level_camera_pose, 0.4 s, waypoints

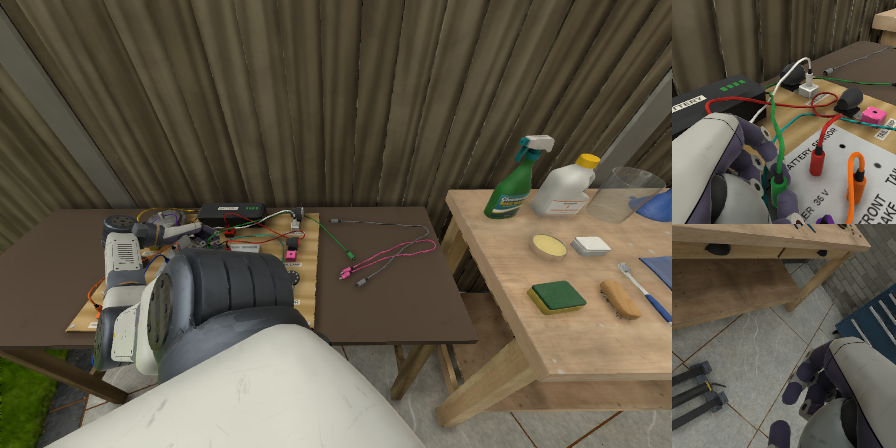R 538 356 -304, 0 100 0, 85 0 52, 6, tips 18 32 106, 18 62 108, 7 44 74, -10 40 66, -22 39 59. L -360 584 499, 60 78 -19, -47 15 -87, 0, tips 20 -36 105, 21 -56 108, 7 -45 62, -10 -44 55, -22 -42 51. Base. Head 58 43. Camera 1447, 0 69 73, 100 0 0
R634589174500600500585500552006t500500500i500500500m500500500r500500500l500500500 L410646375560578481453515413000t500500500i500500500m500500500r500500500l500500500 B500500500 E500500

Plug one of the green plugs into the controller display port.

R634589174500600500585500552007 L409647375547588492455516412000t499490496i500510494m500500501 E499500
